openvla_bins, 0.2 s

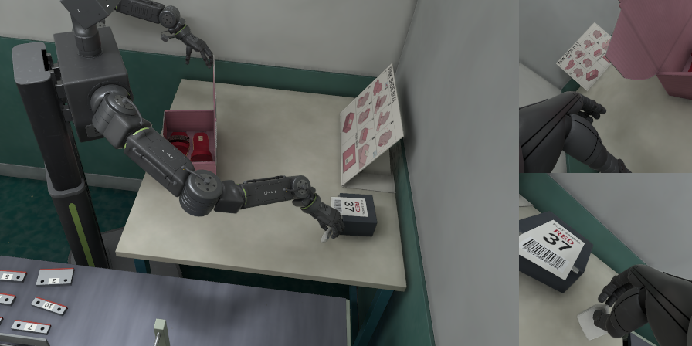R 215 172 1486, 9 73 68, 96 11 -25, 13, tips 14 30 102, 18 54 104, 3 57 104, -11 55 102, -23 57 92. L -238 -427 1887, 4 72 69, -95 -18 26, 81, tips 13 8 104, 18 -87 105, 4 -87 105, -11 -87 102, -23 -86 87. Base. Camera 2045, 6 -70 -71

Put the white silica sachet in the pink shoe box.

100 111 116 125 135 122 61 127 120 131 128 131 129 128 129 128 128 131 128 128 131 128 128 128 128 128 128 128 255 128 128 128 128 128 128 128 128 128 128 128 128 128 128 128 128 128 128
